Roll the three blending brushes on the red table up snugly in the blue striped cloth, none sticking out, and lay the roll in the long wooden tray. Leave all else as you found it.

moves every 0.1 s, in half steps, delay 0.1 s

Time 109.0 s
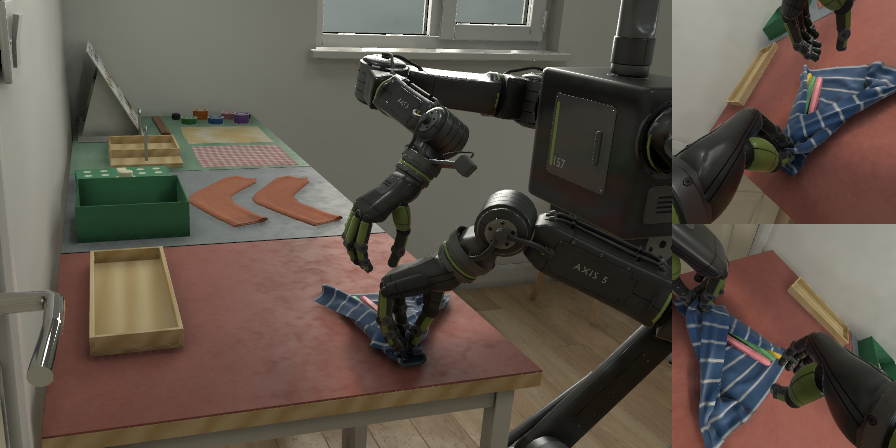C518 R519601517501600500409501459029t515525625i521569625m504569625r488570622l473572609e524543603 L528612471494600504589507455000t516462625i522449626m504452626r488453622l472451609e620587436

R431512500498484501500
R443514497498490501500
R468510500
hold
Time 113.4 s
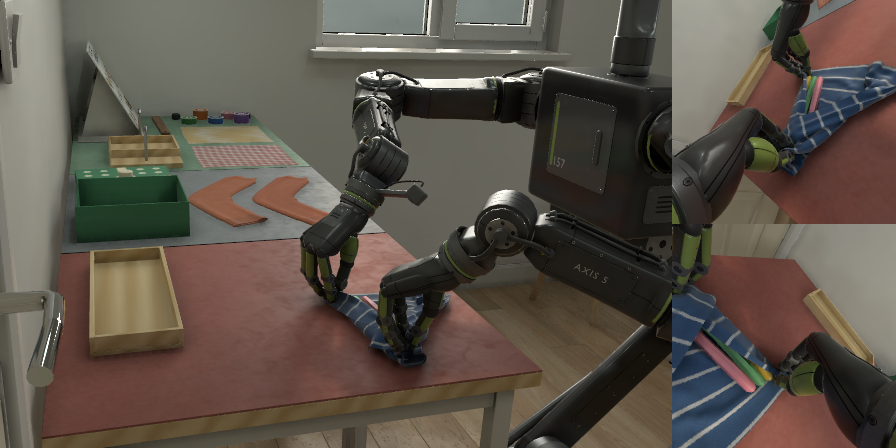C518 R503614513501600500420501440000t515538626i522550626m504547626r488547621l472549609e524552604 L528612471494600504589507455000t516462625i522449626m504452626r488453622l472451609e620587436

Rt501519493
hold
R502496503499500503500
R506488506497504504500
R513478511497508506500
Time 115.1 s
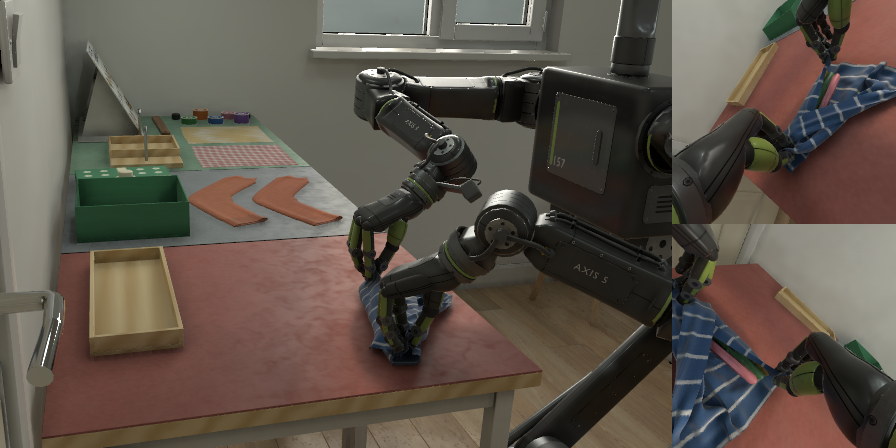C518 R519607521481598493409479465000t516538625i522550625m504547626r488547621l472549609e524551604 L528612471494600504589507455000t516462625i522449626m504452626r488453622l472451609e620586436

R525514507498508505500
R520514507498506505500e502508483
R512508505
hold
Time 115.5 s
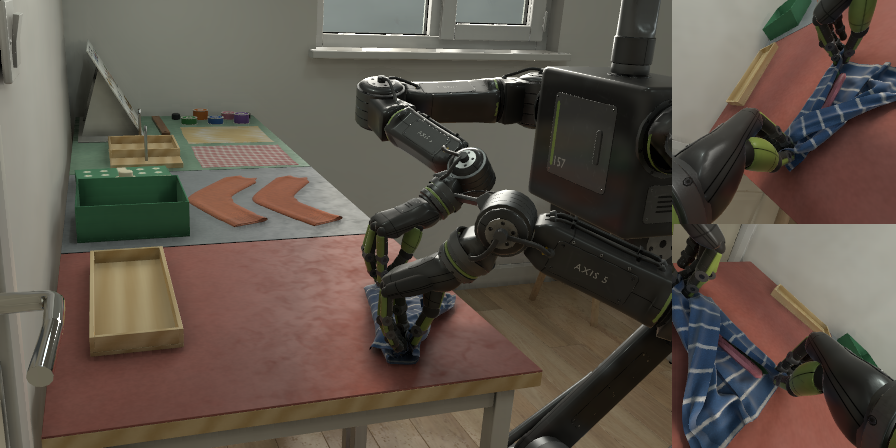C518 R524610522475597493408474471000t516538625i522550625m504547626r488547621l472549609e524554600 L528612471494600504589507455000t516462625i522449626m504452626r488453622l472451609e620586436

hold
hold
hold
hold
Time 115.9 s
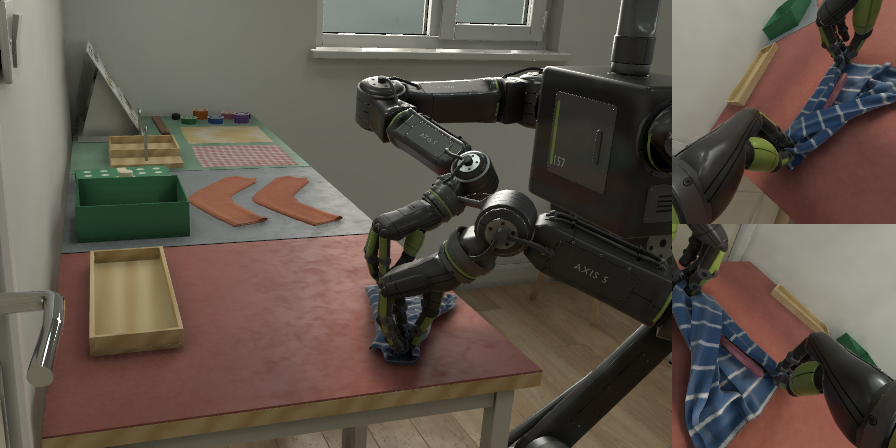C518 R524611522475597493408474471000t516538625i522550625m504547626r488547621l472549609e524554599 L528612471494600504589507455000t516462625i522449626m504452626r488453622l472451609e620586436

R505498504t501516494i498493497m500498498r499502501l500502500
R507498505t500505497i499504500m499508499r499509501l499509501
R509498504t500492499i499515501m499516500r499521502l499516501
R509494504t500487499i500519500m500520500r500515500l500517500
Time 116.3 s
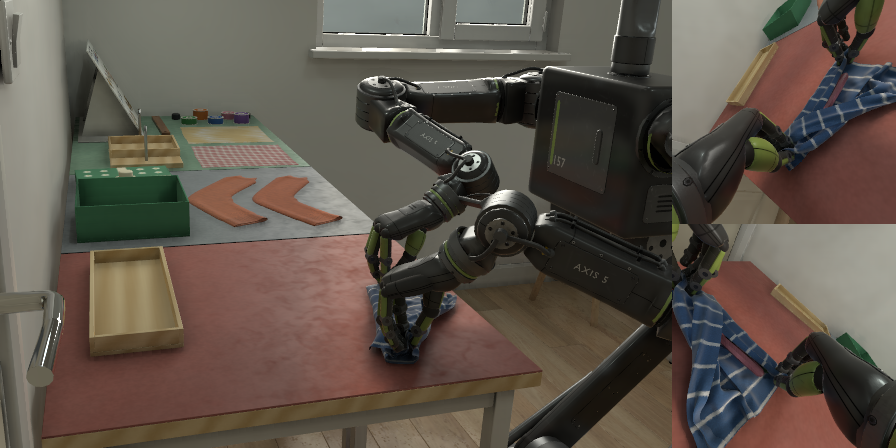C518 R525611522475597493408474472000t515538625i521550625m504548625r487550622l472551609e524554599 L528612471494600504589507455000t516462625i522449626m504452626r488453622l472451609e620586436

R509480504500500496500t500486500i500517499r501508499l501510500
R508466502501500490500i500509499r501505499l501508499
R510458501503500489500t500497500i500502500
R516460500503504489500
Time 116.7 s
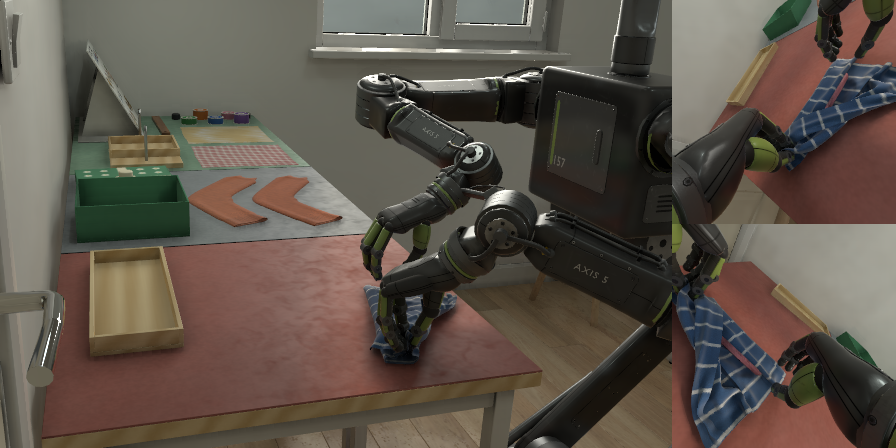C518 R527607523478597493407477471028t515525624i521569625m504568625r488566622l472568610e524552600 L528612471494600504589507455000t516462625i522449626m504452626r488453622l472451609e620586436

R533476493502514487500e505488468 Le499500498
R549492484501524486500e511500441
R560500480503530485500e516492427 Le499496498
R563504481503530485500e521474424 Le497504502
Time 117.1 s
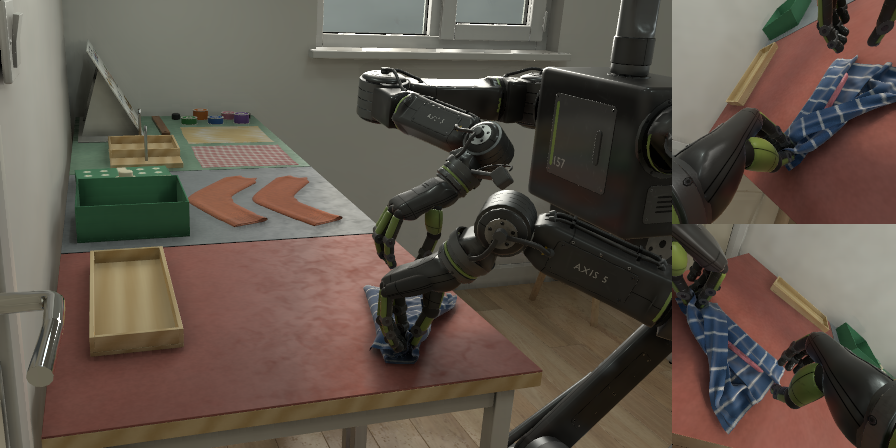C518 R534602521487599496403487480029t515524624i521569626m504568625r488569622l472571609e525550593 L528612471494600504589507455000t516462625i522449626m504452626r488453622l472451609e620586436

R563506481501530486500e524476429
R559504483501528486500e523500439
R538502490501518490500e517506461
Re505504488
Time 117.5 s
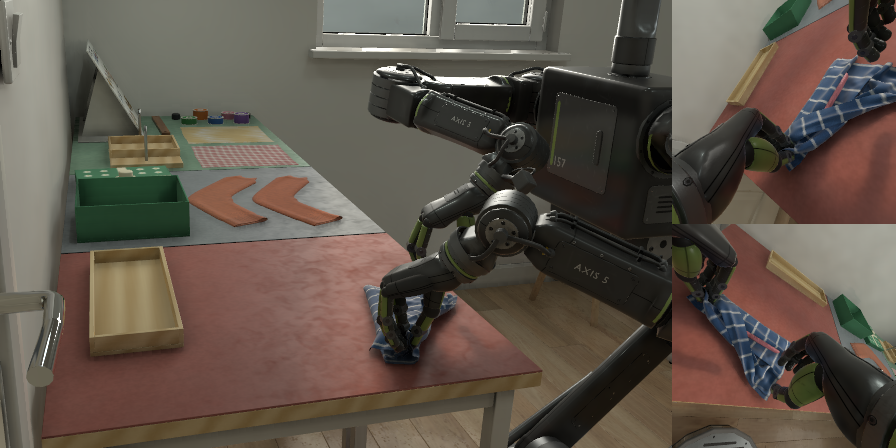C518 R547604516498600499400498502029t515524624i521569626m504568625r488569622l472571609e530547578 L528612471494600504589507455000t516462625i522449626m504452626r488453622l472451609e620586436

hold
hold
hold
hold
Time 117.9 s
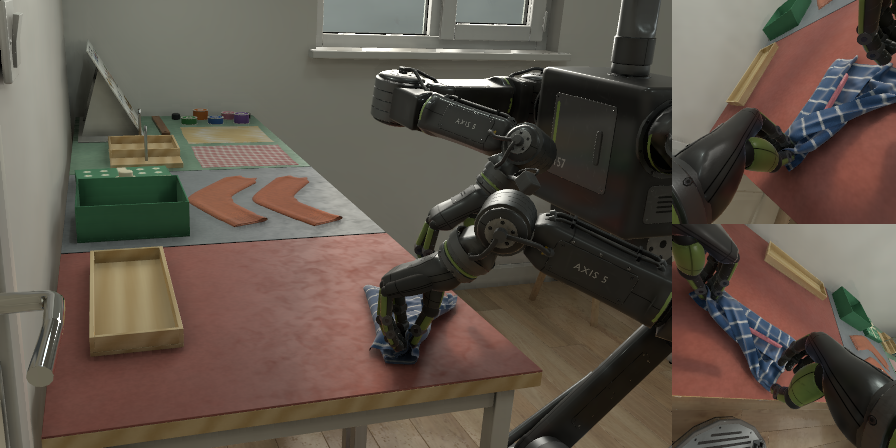C518 R549604516500600500400500505029t515524624i521569626m504568625r488569622l472571609e531547577 L528612471494600504589507455000t516462625i522449626m504452626r488453622l472451609e620587436

R502510495i500501500m500502500r500501500l500501500
R501520490
R502526492
R503524496
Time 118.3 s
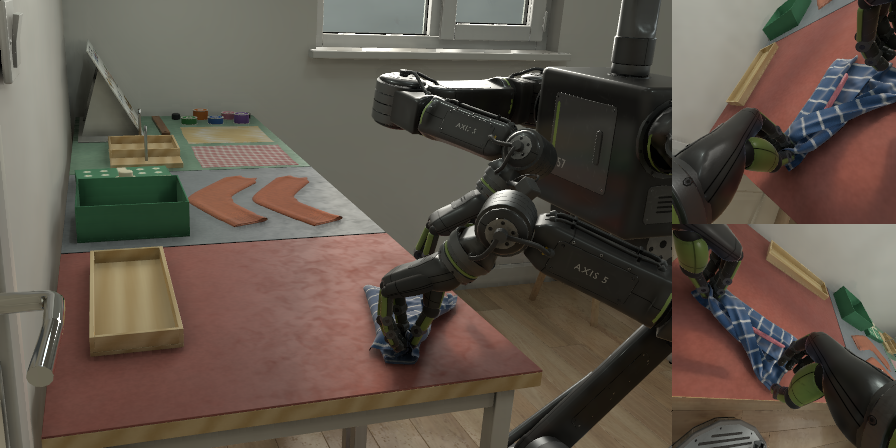C518 R549606515500600500400500505030t515524624i521569626m504570625r488570622l472572609e531549576 L528612471494600504589507455000t516462625i522449626m504452626r488453622l472451609e620587436

R501522502
R502522503e502528499
R502524503e502532499
R501522502e503532498
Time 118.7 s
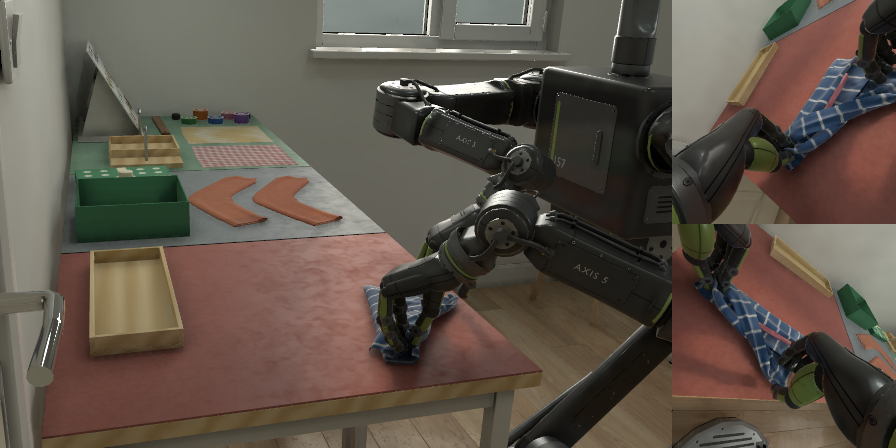C518 R549612514500600500400500505031t515524624i521569626m504570625r488570622l472572609e531553575 L528612471494600504589507455000t516462625i522449626m504452626r488453622l472451609e620586436

R501512502
Rt500499500i500501500
L501500502
hold
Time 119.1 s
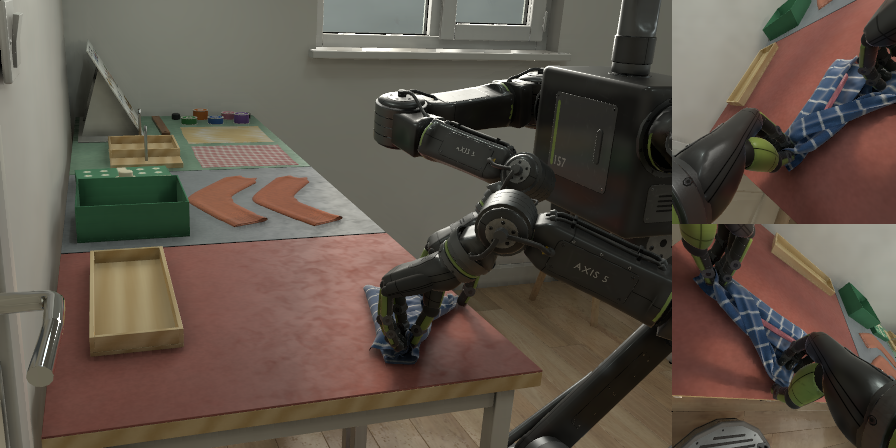C518 R549614514500600500400500505031t515524624i521569625m504570625r488570622l472572609e532557575 L528612471494600504589507455000t516462625i522449626m504452626r488453622l472451609e620586436

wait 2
Rt500504500i500496500m500496500r500494500l500495500
R499502503
Ri500496500m500496500r500494499l501495500
R497502504t500504500i500496500m500496500r500494499l501495500
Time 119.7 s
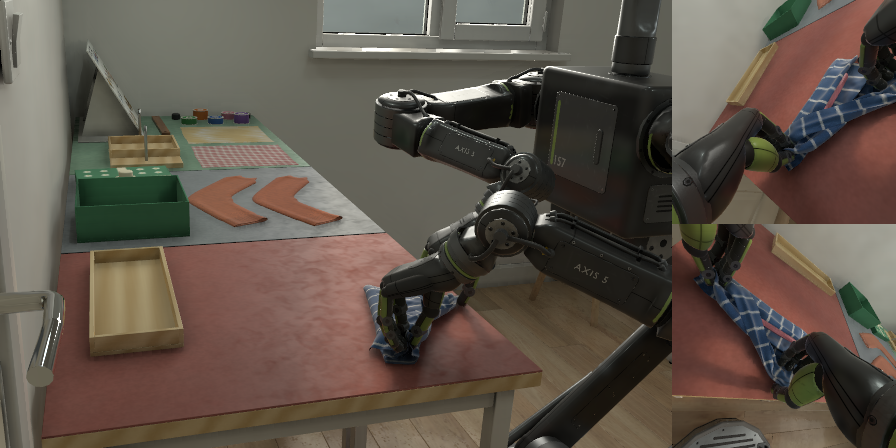C518 R549614514500600500400500505027t515525624i521567625m504567625r488566622l472568609e532557575 L528612471494600504589507455000t516462625i522449626m504452626r488453622l472451609e620586436

R497502504t500504500i500496500m500496500r500494500l500495500
R497502504t500504500i500496500m500496500l500496500
Rt500505500i500496500m500496500r500495500l500496500
R497502504t500506500i500496500m500496500r500495500l500495500
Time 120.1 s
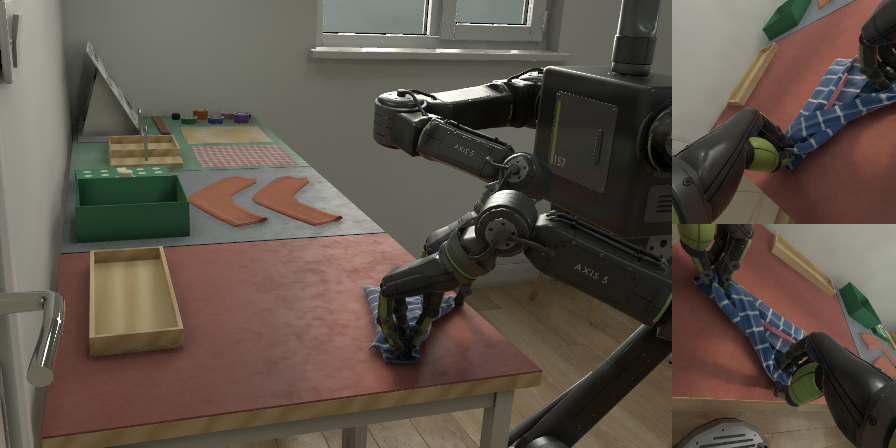C518 R548614514500600500400500505020t515527625i521562625m504563625r488559622l472563609e531557576 L528612471494600504589507455000t516462625i522449626m504452626r488453622l472451609e620586436

R497504502t500506500i500496500m500496500r500495500
R495504503t500507499i500495500m500496500r500495500l500495500
Rt501509499i500495500m500496500r500495500l500495500
R496504505i500495500m500495500r500494500l500495500
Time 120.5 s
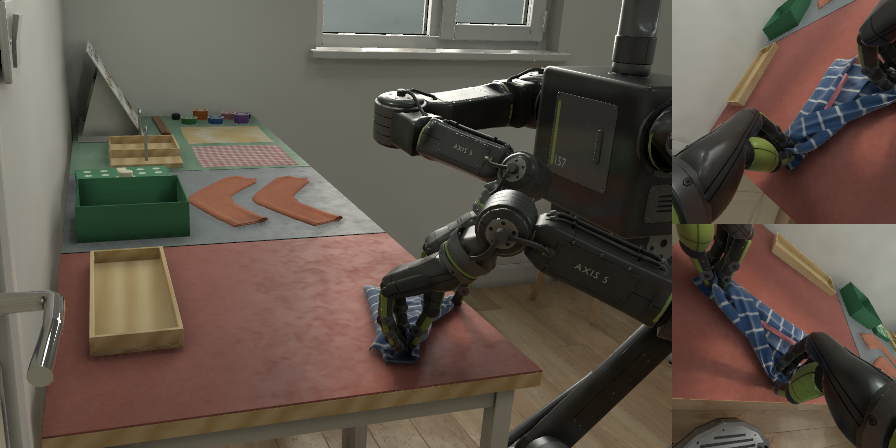C518 R548614514501600499400501505013t514530625i521557625m504558625r488553622l472557609e531557576 L528612471494600504589507455000t516462625i522449626m504452626r488453622l472451609e620586436

Rt500507500i500495500m500495500l500495500
R497504504t500506500i500495500m500495500l500495500
Rt500507499i500495499m500495500
Rt500509499i500495498m500495500
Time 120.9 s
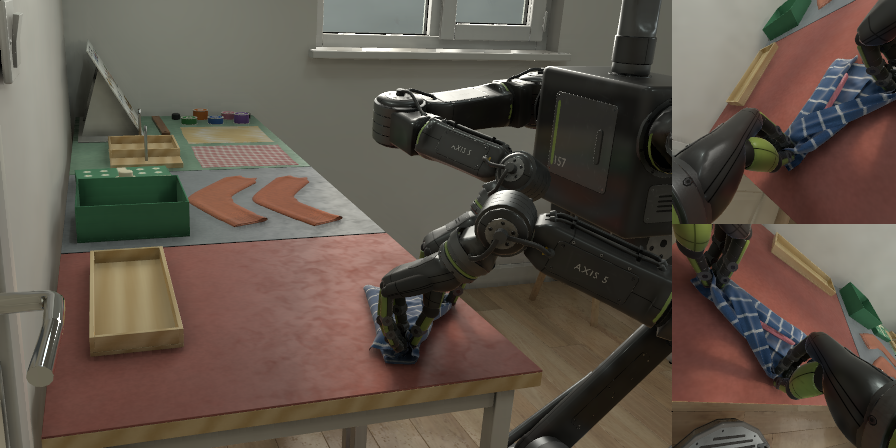C518 R547614514500600499400500505001t515536625i521552626m504552625r488547622l472551609e531557577 L528612471494600504589507455000t516462625i522449626m504452626r488453622l472451609e620586436

Rt500510499i500496499m500496500
hold
Rt501509497i499497499m500498499
Rt501515495i499494498m500496498
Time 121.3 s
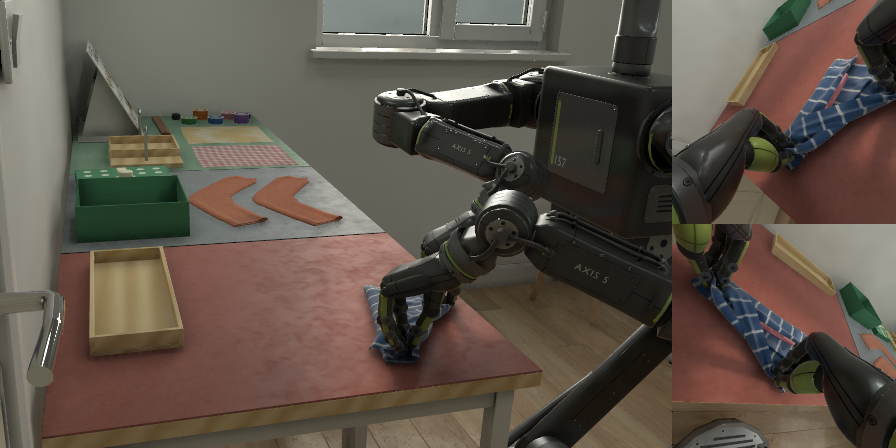C518 R547614514500600499400500505000t515537626i522551626m504549626r488547622l472549609e531557577 L528612471494600504589507455000t516462625i522449626m504452626r488453622l472451609e620586436

Rt502521493i499491497m501494497
Ri499490496
hold
R499504503
Rt502520493
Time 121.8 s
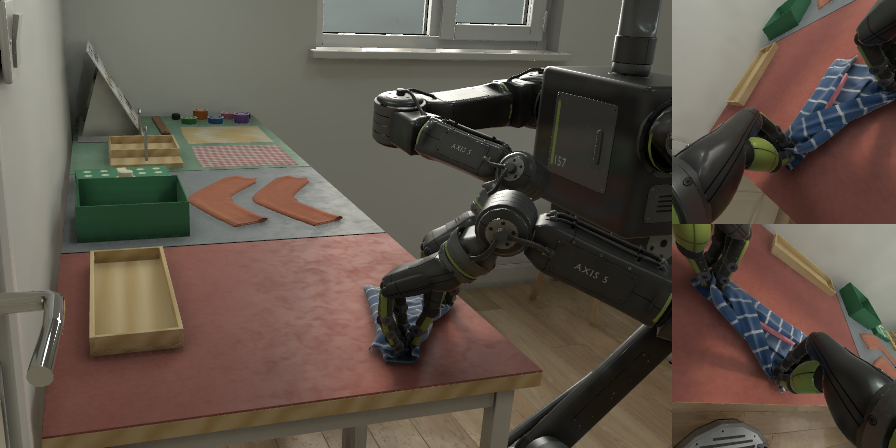C518 R547614514500600499400500505000t515539626i521551626m505548626r488547622l472549609e531557577 L528612471494600504589507455000t516462625i522449626m504452626r488453622l472451609e620586436

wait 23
R499490503
R497476504
R493464508500494500500
R490462515499488498500e488460523
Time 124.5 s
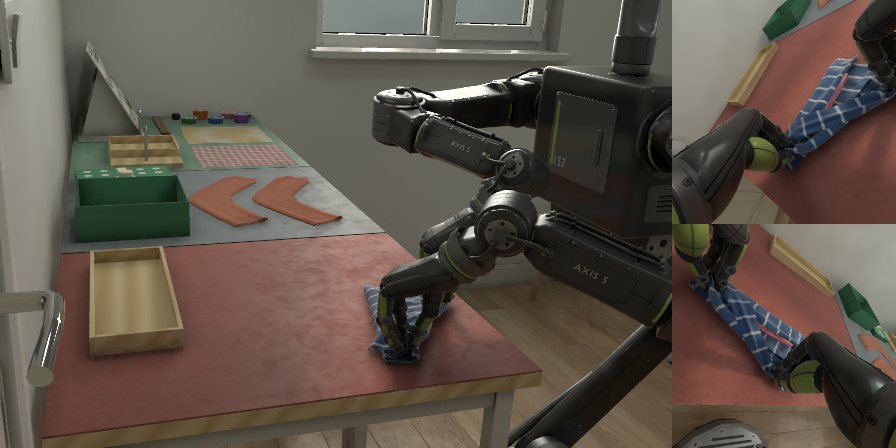C518 R547612514500600500400500505000t515542625i521548625m505549627r488547622l472549609e531555577 L528612471494600504589507455000t516462625i522449626m504452626r488453622l472451609e620586436

R485462518499486498500e490442526
R483464519501488497500e492442527
R491478512e497464515
R498492505
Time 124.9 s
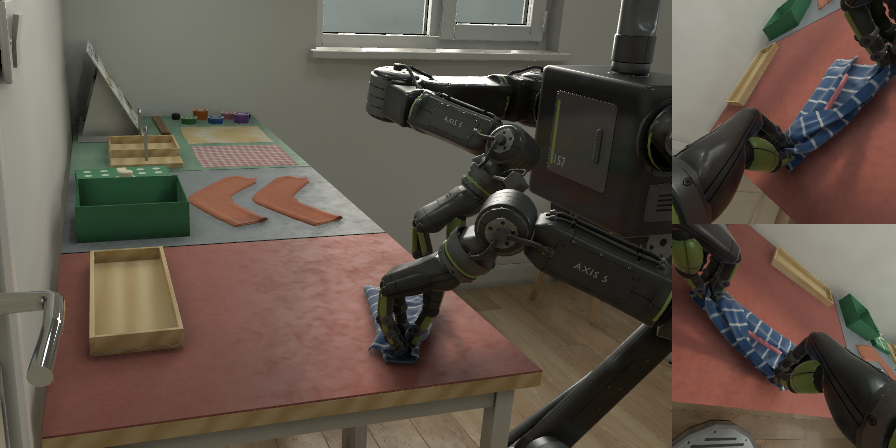C518 R544604517501600500400501496000t515542625i521549625m505549626r488547622l472549609e528545583 L528612471494600504589507455000t516462625i522449626m504452626r488453622l472451609e620586436

R501496502500498500500
hold
hold
R493492504
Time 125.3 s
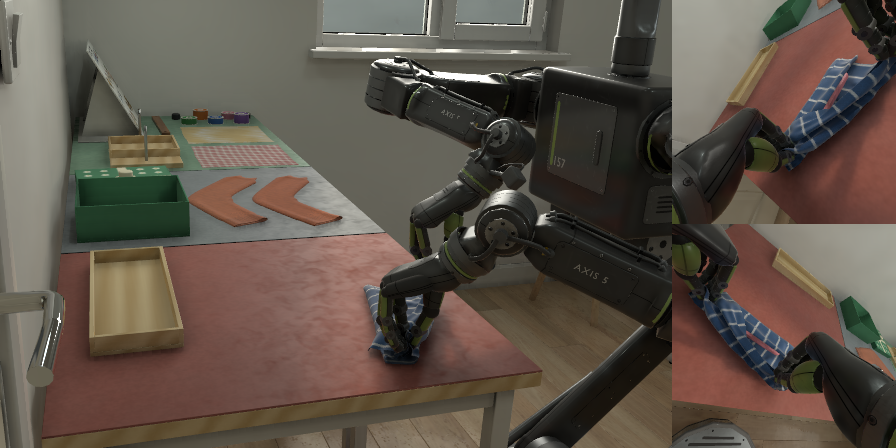C518 R543603518502600500400502494000t515542625i521549625m505549626r488547622l472549609e528543584 L528612471494600504589507455000t516462625i522449626m504452626r488453622l472451609e620587436

R484486504499500498500
R481482504
R484484504499498498500
R490488503
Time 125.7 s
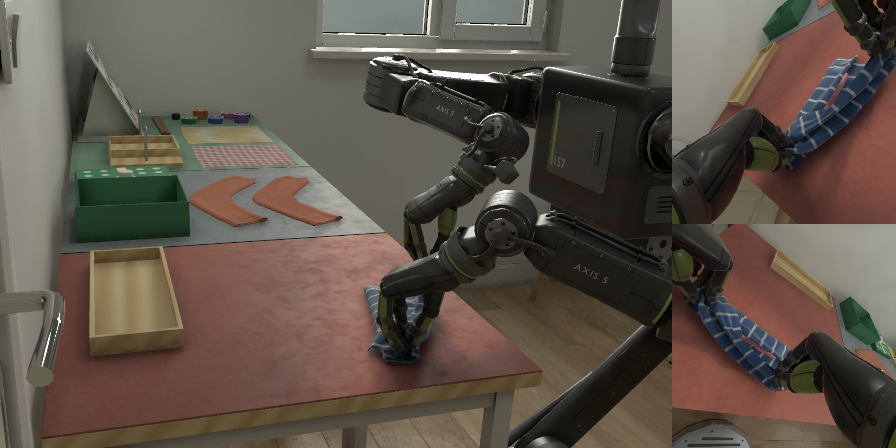C518 R540601518503600500400503494000t515542625i521549625m505549626r488547622l472549609e528542586 L528612471494600504589507455000t516462625i522449626m504452626r488453622l472451609e620587436

hold
hold
hold
R480490502500498496500
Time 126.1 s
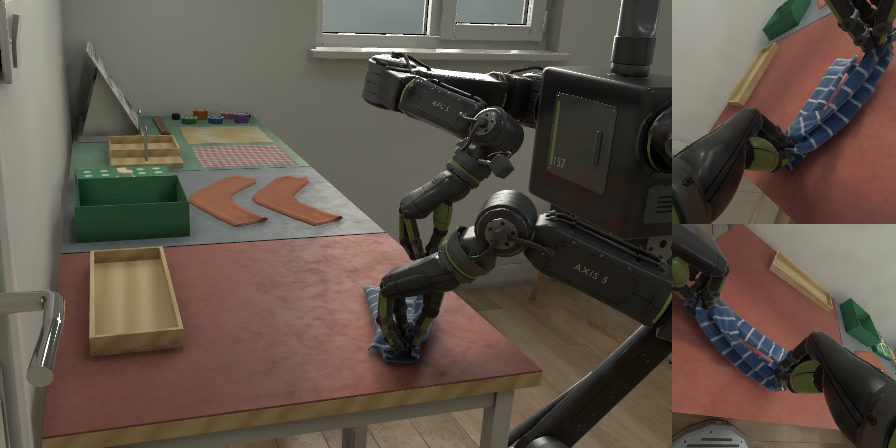C518 R539600518503600500400503493000t515542625i521549625m505549626r488547622l472549609e527542587 L528612471494600504589507455000t516462625i522449626m504452626r488453622l472451609e620587436

R462482501501494493500
R453482501500494491500
R453486501500494491500
R454496500501494490500
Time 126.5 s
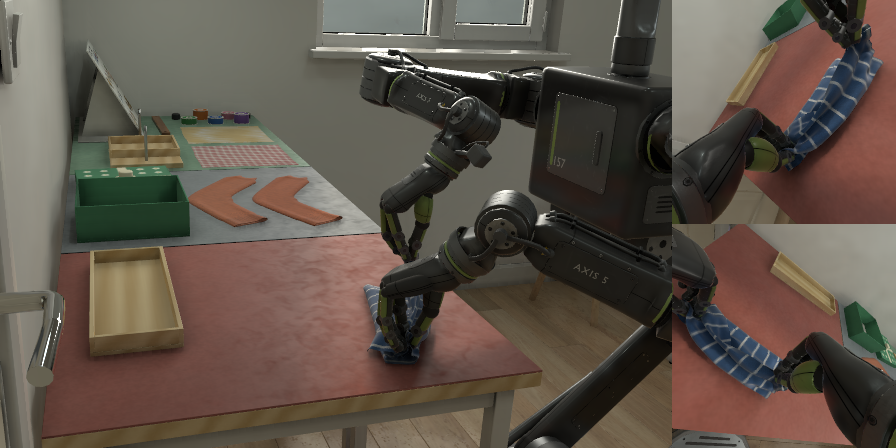C518 R531597518509600501401509490000t515542625i521549625m505549626r488547622l472549609e526541592 L528612471494600504589507455000t516462625i522449626m504452626r488453622l472451609e620587436

R456504499501494490500
R456514499500496491500
R456518499501496493500
R462524501501496493500e498510505
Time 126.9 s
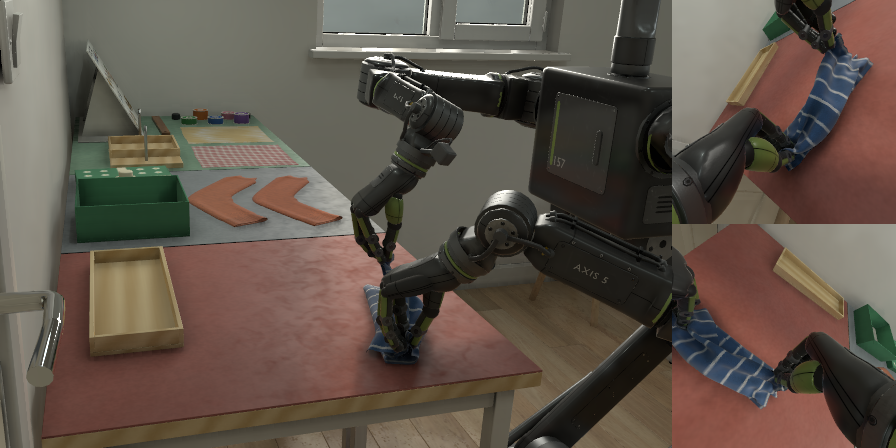C518 R521599517516599502402516486000t515542625i521549625m505549626r488547622l472549609e525543596 L528612471494600504589507455000t516462625i522449626m504452626r488453622l472451609e620587436

R466526501501496493500
R470528500501496493500
R475530500500496496500
R478534501500496496500
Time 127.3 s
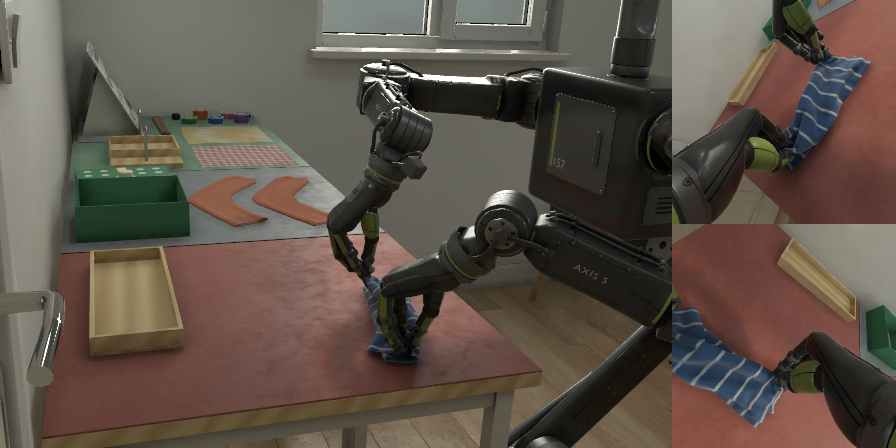C518 R514605517522598504404522483000t515542625i521549625m505549626r488547622l472549609e525546597 L528612471494600504589507455000t516462625i522449626m504452626r488453622l472451609e620587436

R480530502500498496500
R489518504
R497504504500500500500
R501498502
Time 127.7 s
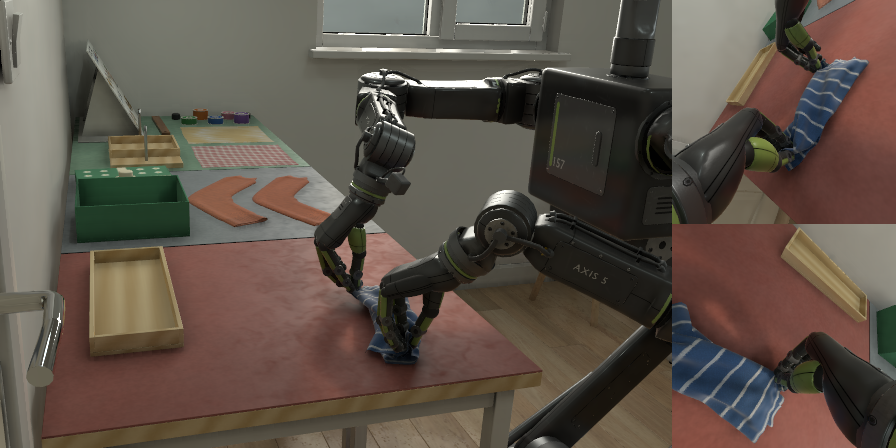C518 R511611517524597504405524482000t515542625i521549625m505549626r488547622l472549609e525551597 L528612471494600504589507455000t516462625i522449626m504452626r488453622l472451609e620587436

hold
R499498503
R491500500
R481500499502500499500
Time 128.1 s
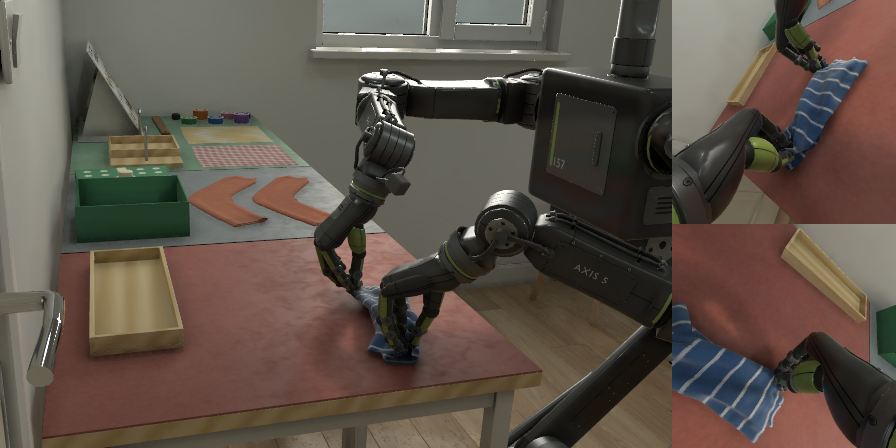C518 R510611517524597504405524482000t515542625i521549625m505549626r488547622l472549609e525551597 L528612471494600504589507455000t516462625i522449626m504452626r488453622l472451609e620587436

R477500497
R477500497499498498500
R487500501
R497498502500500500500
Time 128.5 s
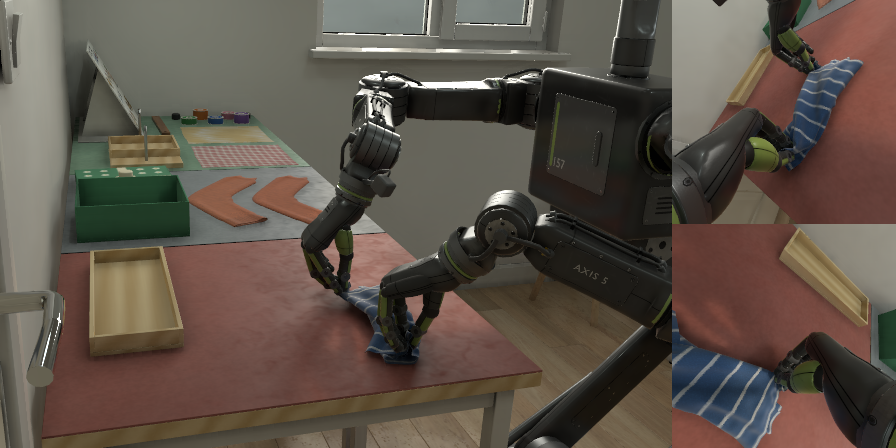C518 R505611516525597505405526481000t515542625i521549625m505549626r488547622l472549609e525551595 L528612471494600504589507455000t516462625i522449626m504452626r488453622l472451609e620587436

hold
hold
Ri499492497m500494497
Rt501509496i499498499m499501498r499506500l499505501
Rt500494499i500510501m499512499r499513501l499515501
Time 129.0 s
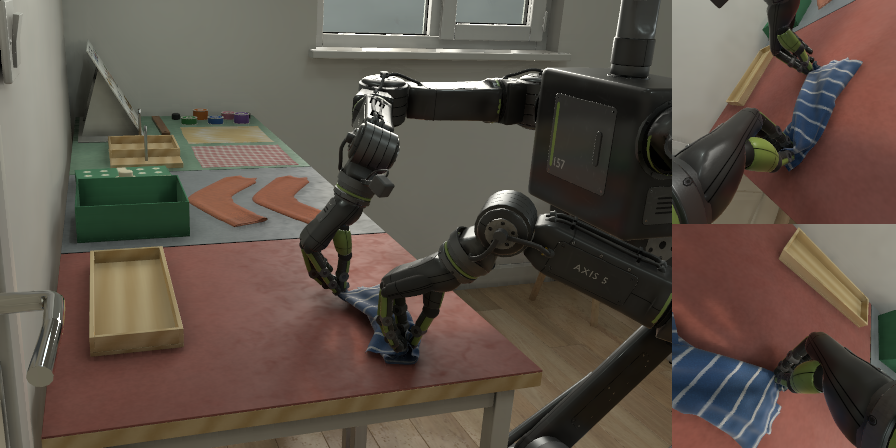C518 R505611516525597505405526481000t515542625i521550626m504549626r488547622l472549609e525552595 L528612471494600504589507455000t516462625i522449626m504452626r488453622l472451609e620587436

Rt500485500i500517501m500518500r499524502l500521500
Rt500481500i500517501m501515500r500517500
Rt500486500i500512499m500511500r501510499
Ri500505499l501504500
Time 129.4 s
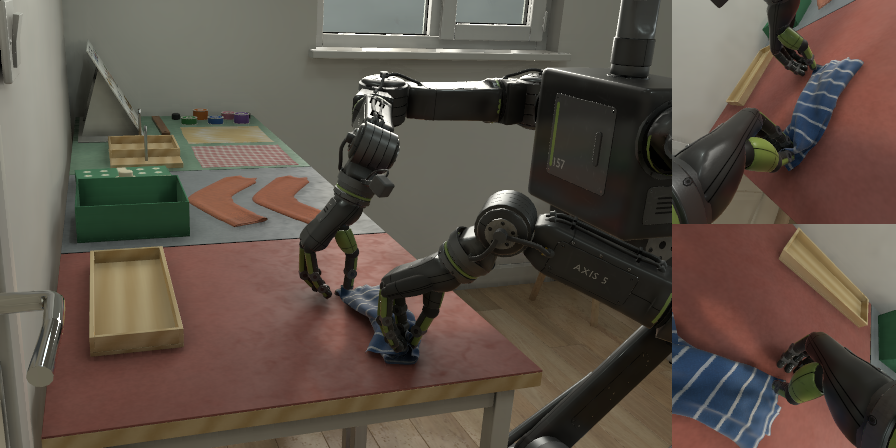C518 R505611516525597505405526481024t515527625i521567627m504566626r487569623l472569609e525551595 L528612471494600504589507455000t516462625i522449626m504452626r488453622l472451609e620587436

Rt500498500m500503500
hold
hold
L501498502500498500500
L501498502499488498500
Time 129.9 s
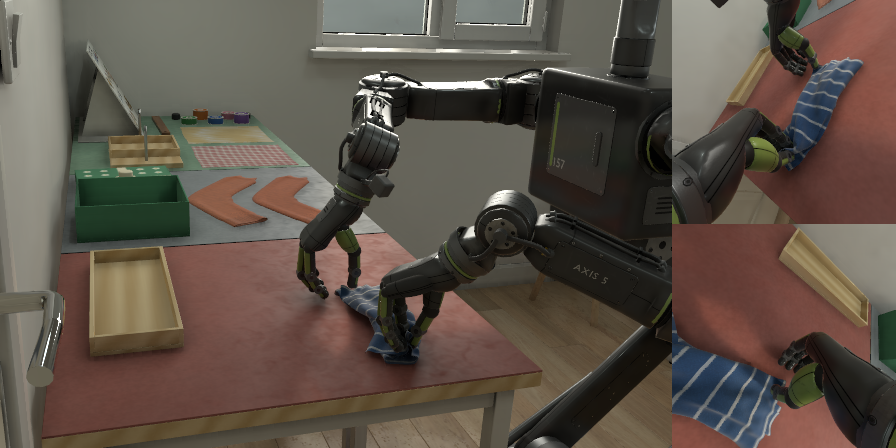C518 R505611516525597505405526481032t515523624i521570626m504570625r487571622l472572610e525551595 L528612471494600504589507455000t516462625i522449626m504452626r488453622l472451609e620587436

R501496502 L501498502498476497500
R502482503498500505500 L500496504498470497500
R504466503497498511500 L500496504498468497500
R504458503496498514500 L502496503496468497500
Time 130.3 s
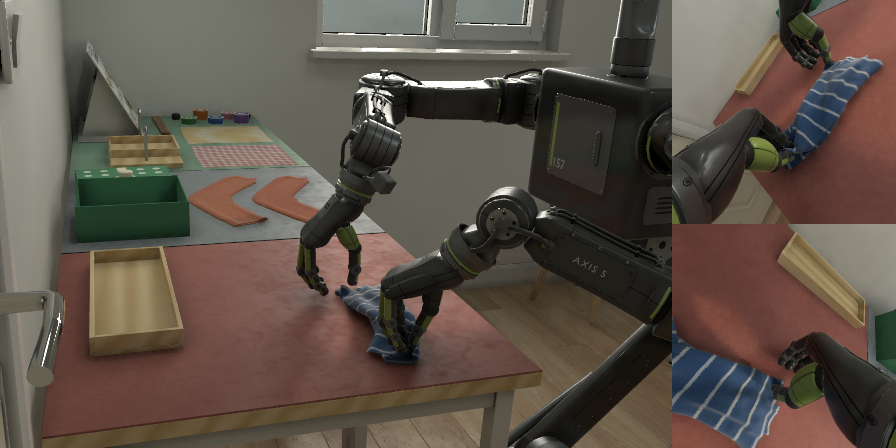C518 R505609516522597505405523481032t515523624i521570626m504570625r487571622l472572610e525551595 L528612471496600502596505472000t516462625i522449626m504452626r488453622l472451609e620587436

R503460501496498514500e500470504 L501498502496470497500
R501474502e500480504 L501498502499482498500
L501498502500494500500
hold
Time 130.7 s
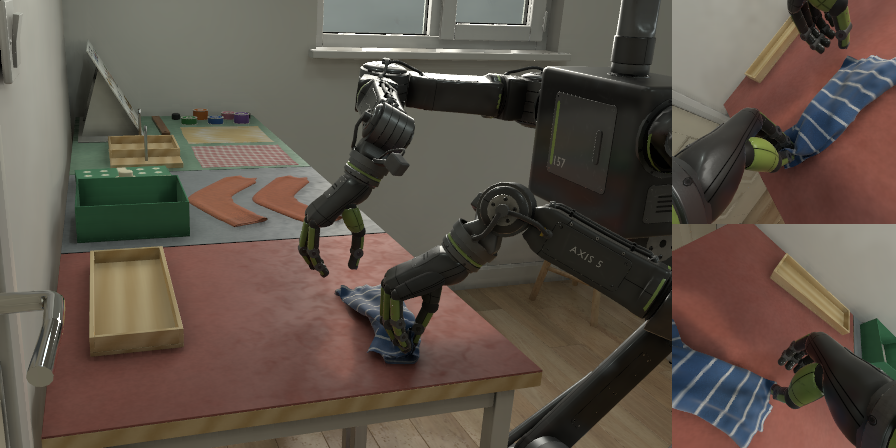C518 R505602516515599503403516480032t515523624i521570626m504570625r487571622l472572610e525546597 L528612471497600500599503488000t516462625i522449626m504452626r488453622l472451609e618588437

L501498502
R506498503501500502500t500495500i500505500m500505500r500505500l500506500 L501496502500502500500
R528498509499502507500t500488500i500512500m500512500r500511500l501510500 L501496502499514498500
R551500513497502511500r500511500l500509500 L501498502498524497500
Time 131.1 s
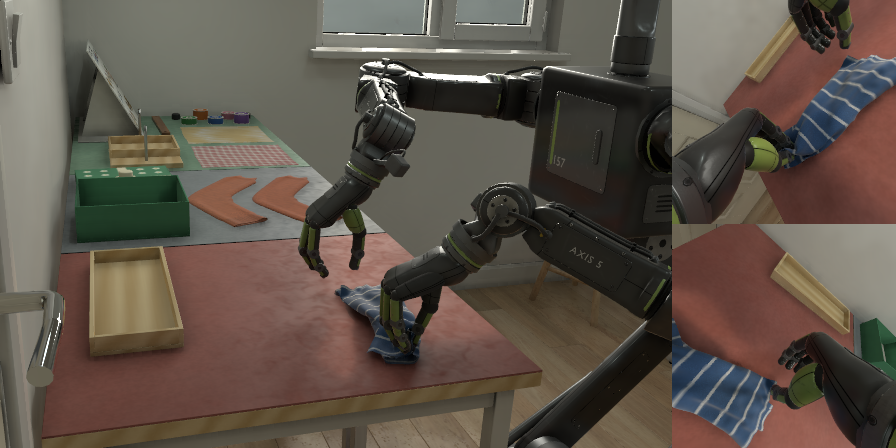C518 R506603516514599503403515480037t515521625i521573626m504573626r487573622l472576610e525546597 L528612471497600500599503487000t516462625i522449626m504452626r488453622l472451609e618588437

R562502516498502513500l500507499 L502498503499518498500
R562502516498504513500
R562502516498504513500e502492495 L501496502
R559502515498502513500
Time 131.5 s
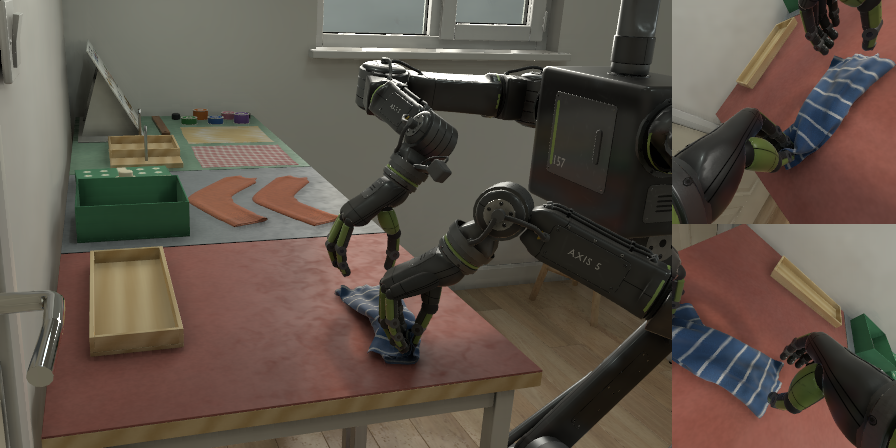C518 R519603519505600501402505482055t515512624i521582626m504582626r487582622l472584609e524545598 L528612471498600500597502477000t516462625i522449626m504452626r488453622l472451609e618587437

R537500509
hold
R499498503500500500500
R499498503
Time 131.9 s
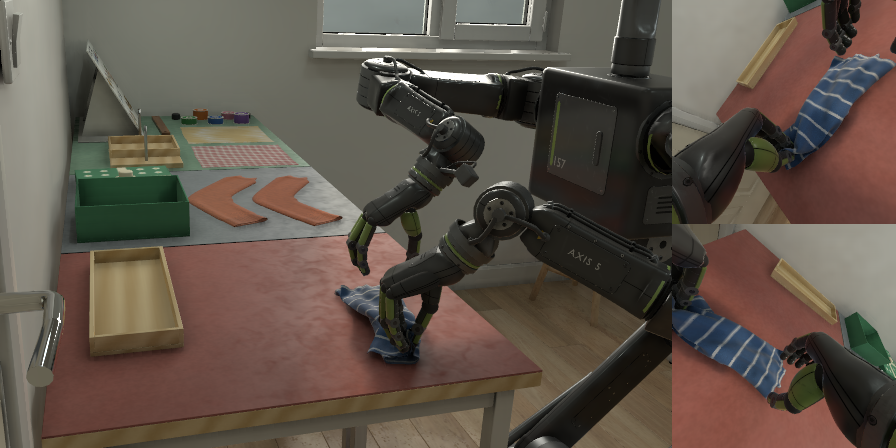C518 R525604520500600500402500483056t515511624i521582626m504582626r487582622l472585609e525545597 L528612471498600500597502477000t516462625i522449626m504452626r488453622l472451609e618587437

hold
R502500503
R505512504
R506526506 L501498502
R505532504
